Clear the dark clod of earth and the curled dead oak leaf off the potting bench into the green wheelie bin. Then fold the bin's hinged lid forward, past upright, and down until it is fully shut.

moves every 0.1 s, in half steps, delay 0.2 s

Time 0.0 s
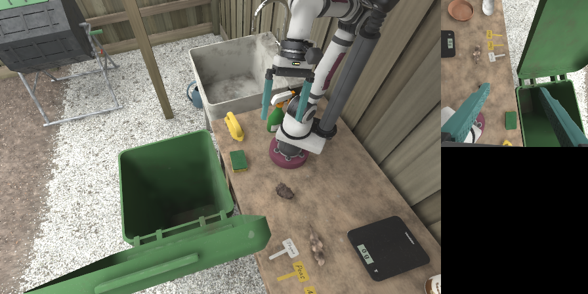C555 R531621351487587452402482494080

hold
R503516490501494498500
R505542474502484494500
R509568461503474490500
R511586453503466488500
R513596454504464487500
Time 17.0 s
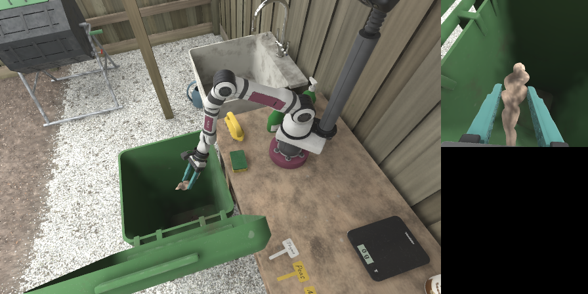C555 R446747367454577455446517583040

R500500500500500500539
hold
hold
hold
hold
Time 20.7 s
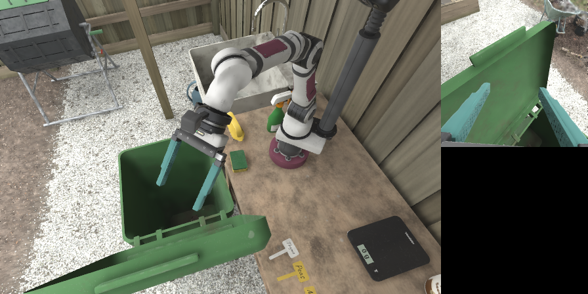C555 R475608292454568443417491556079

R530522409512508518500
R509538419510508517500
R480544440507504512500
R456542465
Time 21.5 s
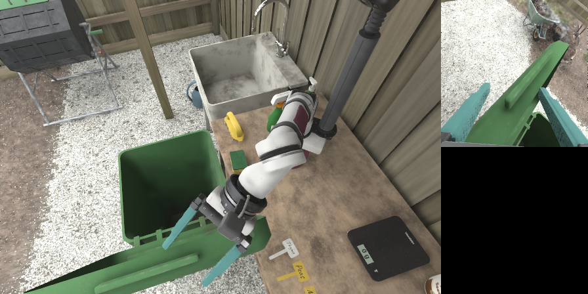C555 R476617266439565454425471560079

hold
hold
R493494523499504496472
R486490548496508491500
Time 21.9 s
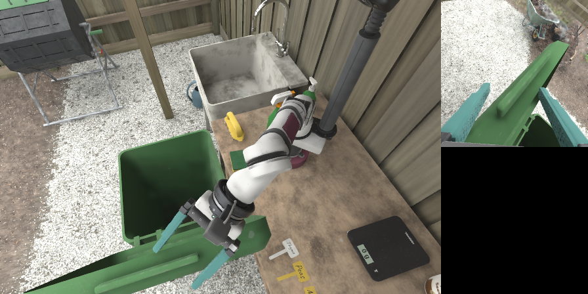C555 R473618266439565454425471560079

R477484573496512486500
R472482590494514484500
R468482605493516481500
R468486612493518481500
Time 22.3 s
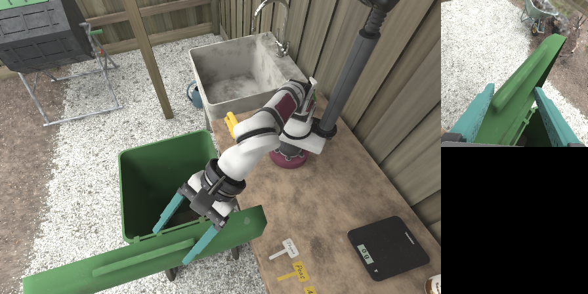C555 R469615279441568456428480566051

R468488613491520481500
R468490612489520480500
R468496612487520480500
R468500612487520480500
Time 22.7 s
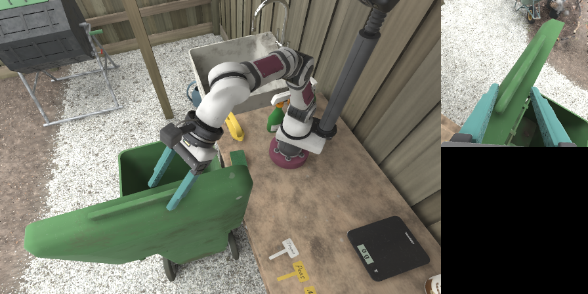C555 R462612303445573458435495576051

R468506613487520482500
R468510612487520482500
R469516610485522481500
R469522610482522482500
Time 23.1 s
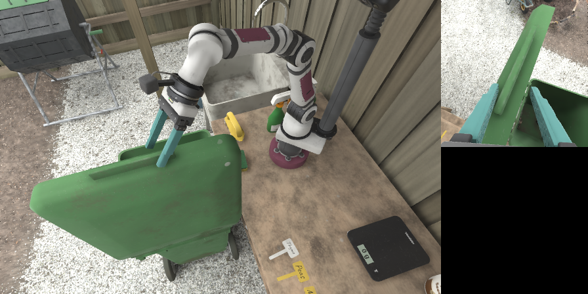C555 R455613326450575457447512584051

R467528609482520482500
R468530605482520482500
R468536603482520482500
R470540604482520482500
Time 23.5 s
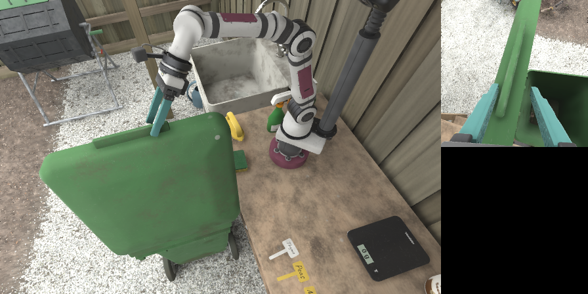C555 R448618349454575454462531587051

R471546602482522484500
R472550598482522484500
R471556596481520486500
R471560594481520486500
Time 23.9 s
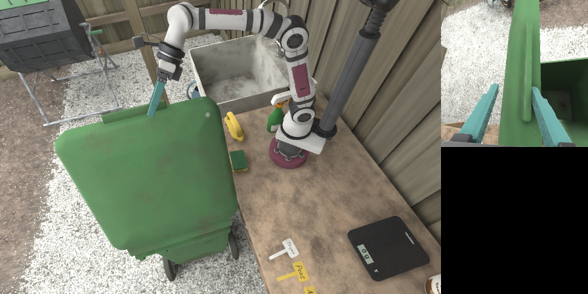C555 R441629373455573449482549585051

R472564592481520486500
R473568588481520486500
R474572584480518488500
R476578583482518489500
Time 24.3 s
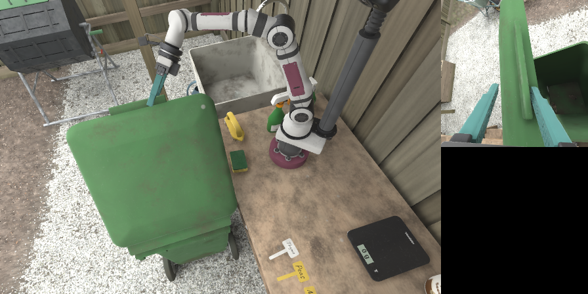C555 R436640390455570445497561580051

R477582579482520489500
R477584574482520491500
R478588571482520491500
R479592567484518491500
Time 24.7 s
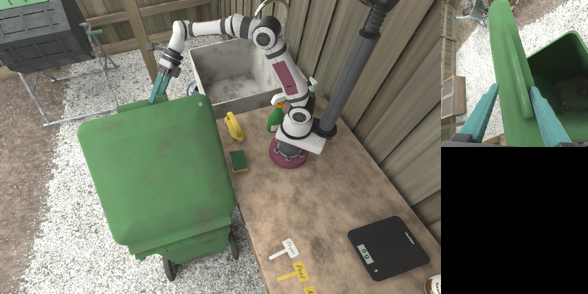C555 R430657407452565441512571570051

R480596563484518491500
R482598557484520491500
R483600553484520491500
R484604549486518492500
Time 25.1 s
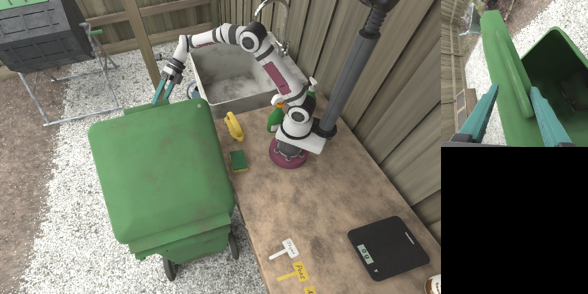C555 R426679422447560440526579556051

R485606546486518492500
R487608540485520494500
R488612534485520494500
R489614530486518492500
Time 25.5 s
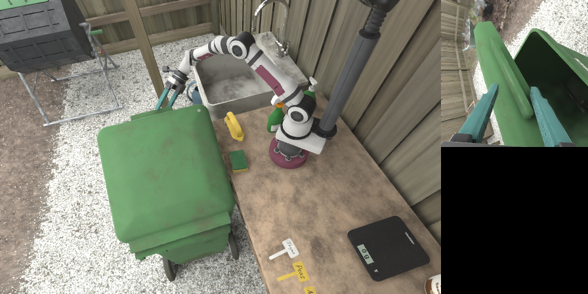C555 R422701432442556441537583542052

R491614523486518492500
R493612517488518492500
R495606511488516492500
R496598505490516493500
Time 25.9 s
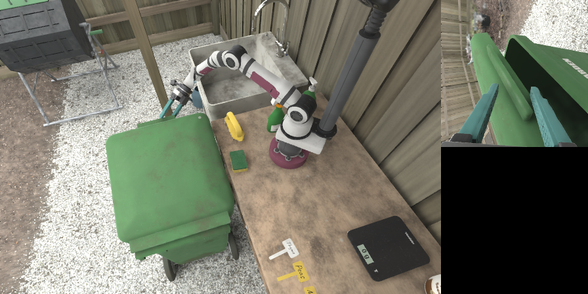C555 R420724438438553443545584529052

R499588502490514493500
R501576496491512493500
R502564494493510494500
R502554492493508494500
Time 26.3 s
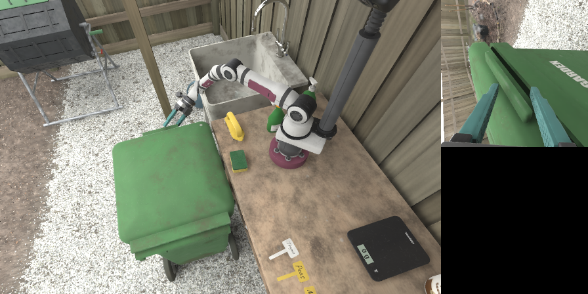C555 R420739440435551445549585521051

R502542492493506494500
R502532492
R502518492497500497500
hold
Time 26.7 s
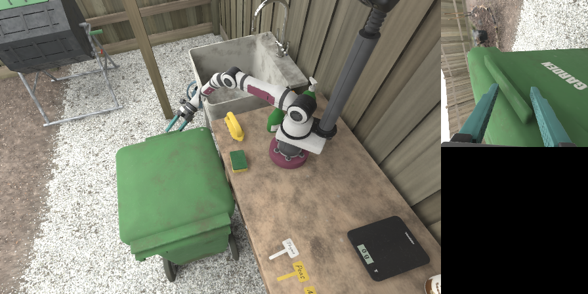C555 R420748440434551445552584515051

R499502496
hold
hold
hold
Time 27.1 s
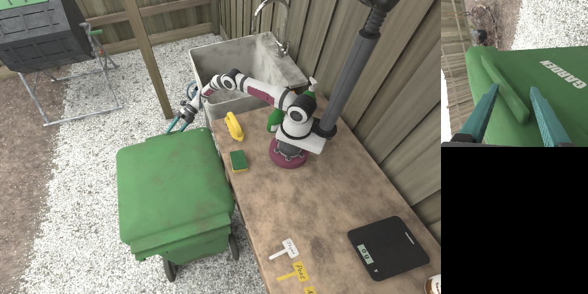C555 R420749439434551445552584515051

R508486529500500500528
R516468559
R522444569
R526426562
R526412547
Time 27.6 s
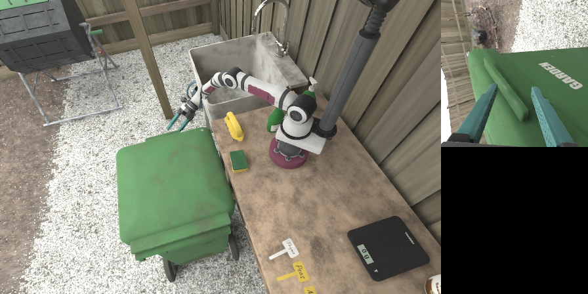C555 R423742449434551445552584515077

R522408531
R518412516
R515420504
R509432498
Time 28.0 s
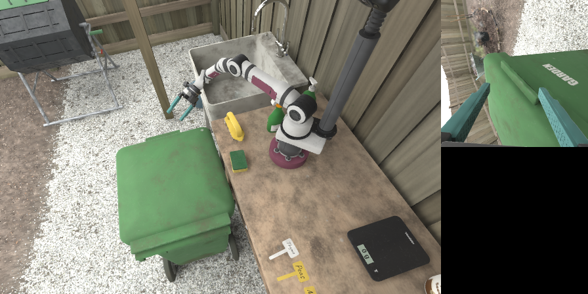C555 R427726456434551445552584515079

R505446495
R503468497
hold
hold
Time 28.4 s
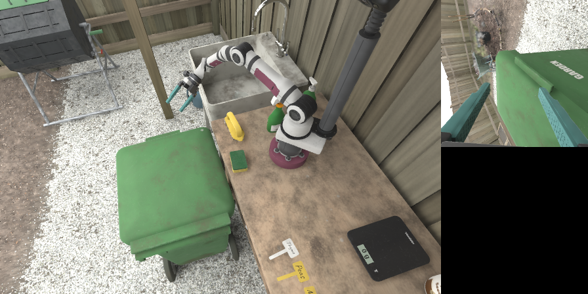C555 R429713456434551445552584515079

hold
hold
hold
hold
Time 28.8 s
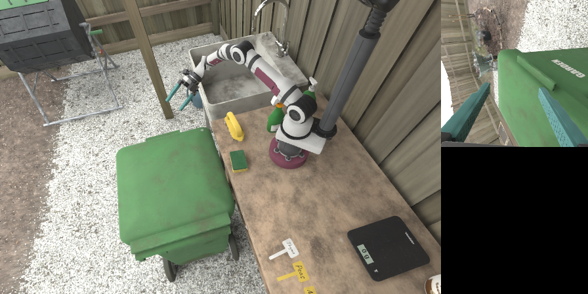C555 R429712456434551445552584515079

hold
hold
hold
hold
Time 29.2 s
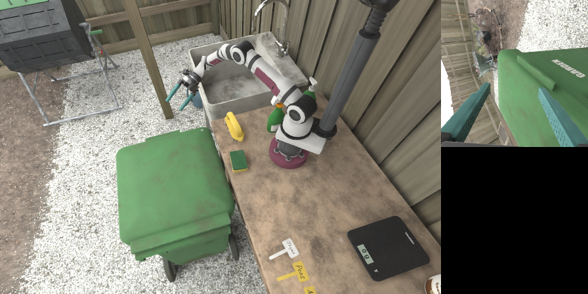C555 R429712456434551445552584515079

hold
hold
hold
hold
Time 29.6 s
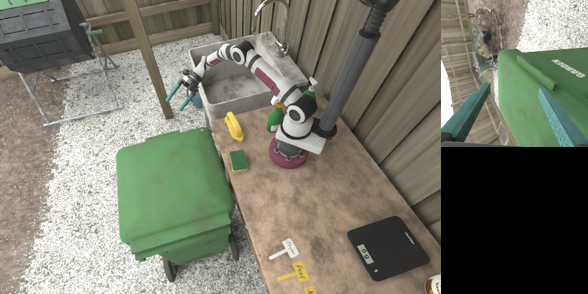C555 R429712456434551445552584515079

done
